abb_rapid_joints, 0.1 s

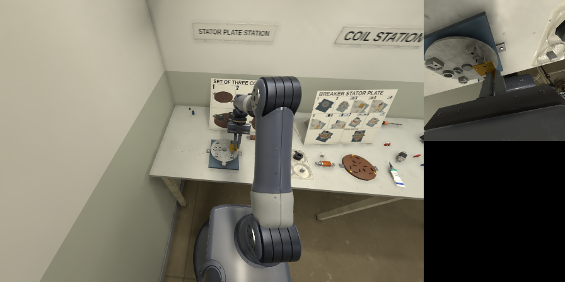R joints -8 51 72 5 91 7, 454 74 924, -58 0 -81, 0 -100 0, 7. Torso joints 513. Base. Head 6 53. Camera 16 161 1531, 60 6 -80, 10 -100 0
MoveAbsJ [-7.9,51.4,72.4,4.8,91.5,6.7], vmax, fine, tool0;
g_MoveTo 6.7;
Set_torso [512.9];
Set_base [0.0,0.0,0.0];
Set_head [5.6,52.6];

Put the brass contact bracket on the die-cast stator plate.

MoveAbsJ [-8.0,51.8,72.5,4.8,91.1,6.7], vmax, fine, tool0;
g_MoveTo 0.4;
Set_head [5.5,52.6];
